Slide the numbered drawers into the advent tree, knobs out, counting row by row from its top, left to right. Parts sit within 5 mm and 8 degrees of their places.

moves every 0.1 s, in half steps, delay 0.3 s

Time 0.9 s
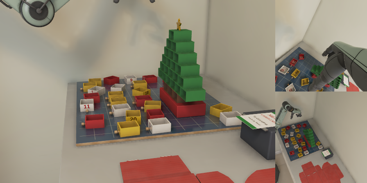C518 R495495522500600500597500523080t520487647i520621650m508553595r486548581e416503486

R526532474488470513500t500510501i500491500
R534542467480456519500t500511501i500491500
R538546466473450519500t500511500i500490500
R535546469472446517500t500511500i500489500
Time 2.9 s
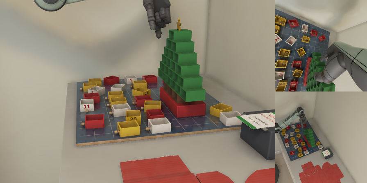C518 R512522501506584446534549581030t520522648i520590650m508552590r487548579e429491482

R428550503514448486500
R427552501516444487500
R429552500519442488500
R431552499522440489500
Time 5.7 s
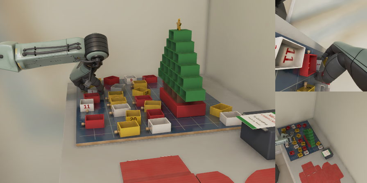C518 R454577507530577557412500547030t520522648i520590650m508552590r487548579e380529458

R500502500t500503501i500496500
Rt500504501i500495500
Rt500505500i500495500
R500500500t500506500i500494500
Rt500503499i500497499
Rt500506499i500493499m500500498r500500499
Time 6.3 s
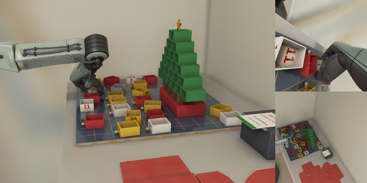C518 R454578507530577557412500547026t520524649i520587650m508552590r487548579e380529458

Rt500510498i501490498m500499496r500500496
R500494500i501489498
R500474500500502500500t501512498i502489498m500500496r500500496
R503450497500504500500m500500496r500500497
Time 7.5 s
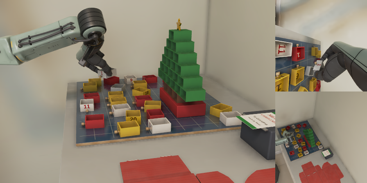C518 R467555498547573550427500568022t519527649i520584650m508552580r487549571e382529454

R579428449506552487500m500501498r500502499
R580430453504548488500
R580438458502540488500
R573450467501530491500
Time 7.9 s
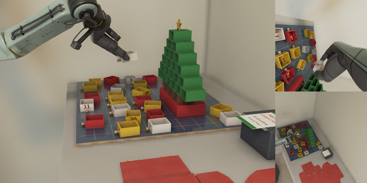C518 R485538486568567530460500592023t519527649i520584650m508553577r486550568e383528452

R554470483500518494500
R531490496
R513500501
hold
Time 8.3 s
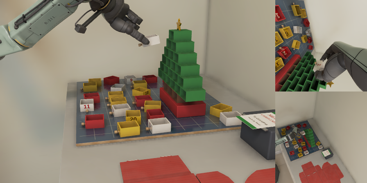C518 R503524476578562509489499599023t519527649i520584650m508554575r486552568e390526450

hold
R508498503
R517496504
R516496502
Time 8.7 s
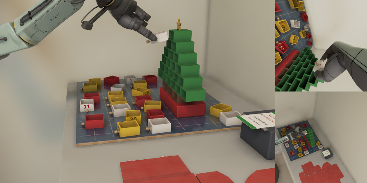C518 R507523475579561507492500600023t519527649i520584650m508554575r486552568e392525450

R509500501
R504506505
R501510508499500503500
R505504507500500504500
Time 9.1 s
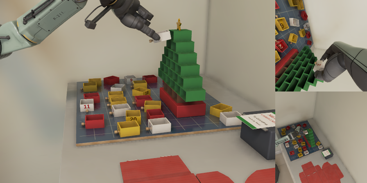C518 R509522476579560507492500600023t519527649i520584650m508554575r486552568e394524450

R513496501498498507500
R523488497498492516500
R531484496499488524500
R538486498498486522500
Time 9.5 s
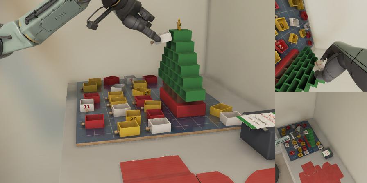C518 R510524477578562507492500600023t520527649i520584650m508554575r486552568e395523451

R537490500497488519500
R522492500498494512500
hold
R498498501
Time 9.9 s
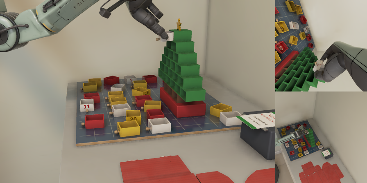C518 R516521476568572511484500599023t520527649i520584650m508554575r486552568e410515449

hold
Rt500508498i501492498
Rt500503500i500497500
Rt500499500i500501500
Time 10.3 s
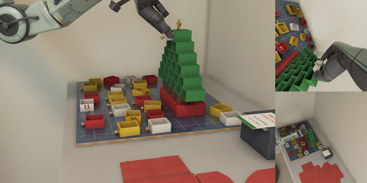C518 R519521477564576513481500598023t520527649i520584650m508554575r486552568e415511448

hold
Rt500499500i500501500
Rt500499500
Rt500497500i500503500
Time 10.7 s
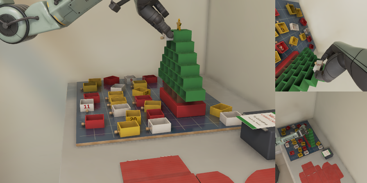C518 R519521477564576513481500598024t520526649i520585650m508554575r486552568e415511449

Rt500496500i500504500
Rt500497500m500500501r500499501
Rt500499500m500499507r500498505
R497500499t500501500m500500508r500497508
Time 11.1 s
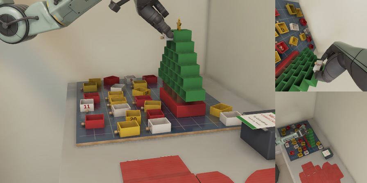C518 R519521477564576512481500598027t520524649i519587650m508554575r486552568e415511449

R481500497500498500500m500500507r500497508
R464500495i500499500m500500507r500499506
R459508505m500499506r500500504
R465516520m500500503r500500503
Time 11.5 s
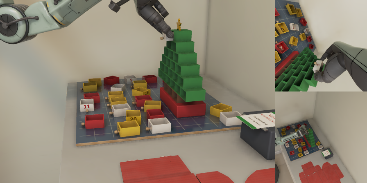C518 R519521477564576512481500598031t519521649i519590650m508553579r487550570e415511448

R479514534499498503500m500500502
R493510537m500500502
R510506526
R522500513
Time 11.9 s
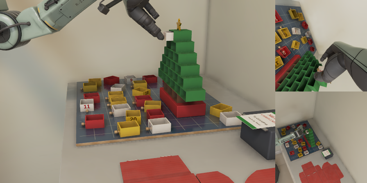C518 R511522478564576513480500598030t520522649i519590650m508552588r487549579e408516449

R523498504
R516498502
R512500502
R507500502
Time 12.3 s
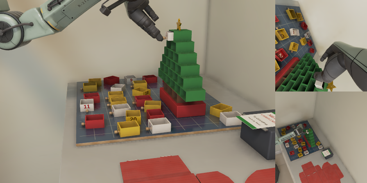C518 R511524484563577513479500598030t520522649i519590650m508552590r487548580e410515452

R503498501
hold
hold
R500500500
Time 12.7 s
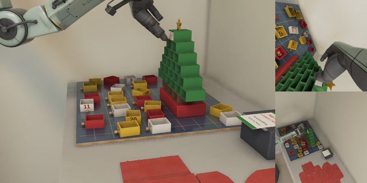C518 R515524484563577513479500598030t520522649i519590650m508552590r487548580e412513452

R497500499
R481500497
R465506494
R461534494499502503500
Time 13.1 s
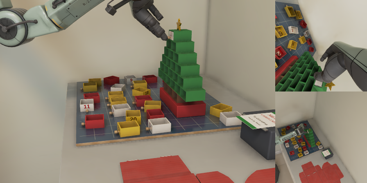C518 R515523484563577513479500598030t520522649i519590650m508552590r487548580e412513452

R464562497498502507500
R468584500497500510500
R470598501498500512500
R473602502499502513500
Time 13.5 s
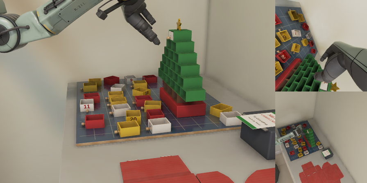C518 R508528483562577512480500598030t520522649i519590650m508552590r487548580e406517452

R473600502499502513500
R475594501498502512500
R477588503497502510500
R484564502498500505500
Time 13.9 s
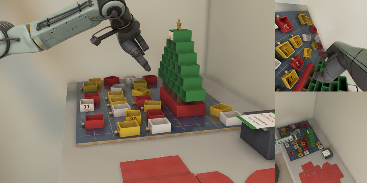C518 R501550483555583511481500598030t520522649i519590650m508552590r487548580e398522453

R487540501499500503500
R494518500
R498504501
hold
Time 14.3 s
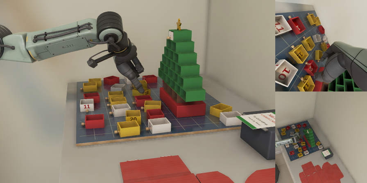C518 R497567484550586509482500598030t520522649i519590650m508552590r487548580e393524453

hold
R500514500
R500528500501498502500
R498532501
R500528500
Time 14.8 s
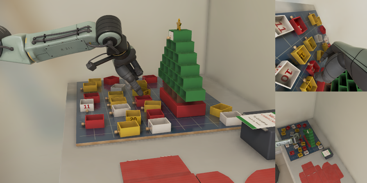C518 R496569484550586509482500598030t520522649i519590650m508552590r487548580e392525453

R499522498
R500512500
R500504500
hold
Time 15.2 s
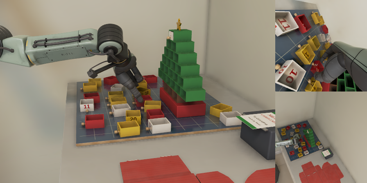C518 R496575484549587510481500598030t520522649i519590650m508552590r487548580e393525453

hold
R500502500t500504500i500495500
R500504500t500506500i500494500
Ri501493500
Rt500501500i500498500
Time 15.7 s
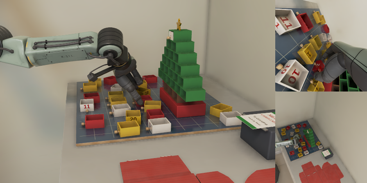C518 R496577484549587510481500598030t520522649i519590650m508552590r487548580e393525453

Rt500504499i501494499m500500499r500500499
Rt500508498i501491498m500500496r500500497
Rt501511498i501488498r500500496
R500494500i501489498m500500496
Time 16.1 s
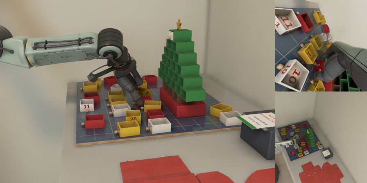C518 R496577484549587510481500598024t520526649i520586651m508552590r487548580e393525453

R500476500t501511498i501489498m500500496r500500497
R500456500499502498500m500500496r500500497
R502430499500504494500m500500496r500500497
R505408496501504491500m500500496r500501497
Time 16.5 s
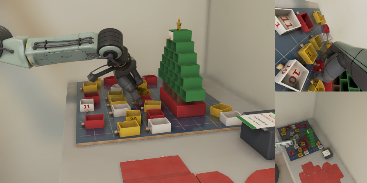C518 R496577484549587510481500598023t520526649i520584650m508552586r487548576e393525453

R508400493503506486500m500500496r500501497
R510400492504508483500
R512400491502508482500m500501497r500501497
R516402492502508482500
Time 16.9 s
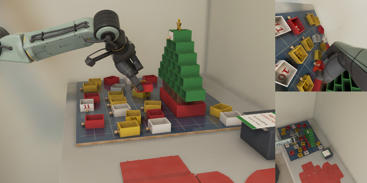C518 R496565483552585509483500599023t520526649i520584650m508553581r487548573e391525453

R522416496501506487500
R527438498501504491500m500501499r500502498
R528466500
R522488502
